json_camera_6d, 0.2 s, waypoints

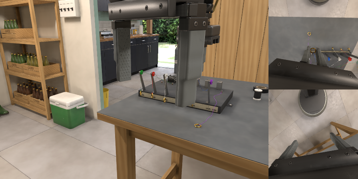R 18 -10 254, 2 95 30, -56 -24 79, 110. L 184 -66 614, 5 94 35, -68 -23 70, 21. Base. Camera 1159, -2 -95 -30
{"right": {"position": [0.018, -0.010, 0.254], "rotation": [-0.829, 0.182, -0.529, -0.559, -0.243, 0.793], "gripper": 0.110}, "left": {"position": [0.184, -0.066, 0.614], "rotation": [-0.734, 0.267, -0.624, -0.677, -0.225, 0.700], "gripper": 0.021}, "base": [0.000, 0.000, 0.000]}

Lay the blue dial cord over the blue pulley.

{"right": {"position": [0.018, -0.010, 0.254], "rotation": [-0.829, 0.182, -0.528, -0.559, -0.243, 0.793], "gripper": 0.110}, "left": {"position": [0.167, -0.101, 0.632], "rotation": [-0.763, 0.257, -0.593, -0.645, -0.235, 0.728], "gripper": 0.015}, "base": [-0.001, 0.000, 0.000]}
